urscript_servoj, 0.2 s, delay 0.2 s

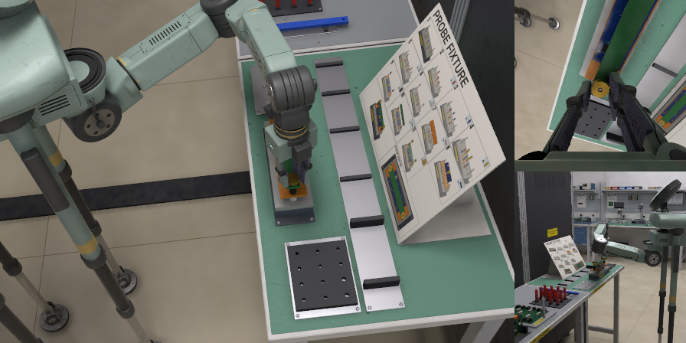R joints -10 103 72 108 72 103 166, 535 -322 927, 0 0 -100, 100 3 0, 26. Torso joints 572. Camera 201 -952 1918, 23 55 -81, 89 -45 -6
servoj([-0.1739, 1.7949, 1.2527, 1.8813, 1.2509, 1.7896, 2.9013])
rq_move(200)
set_torso([0.572])

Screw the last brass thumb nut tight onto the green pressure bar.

servoj([-0.1717, 1.7984, 1.2487, 1.8756, 1.2472, 1.7945, 2.9021])
rq_move(182)
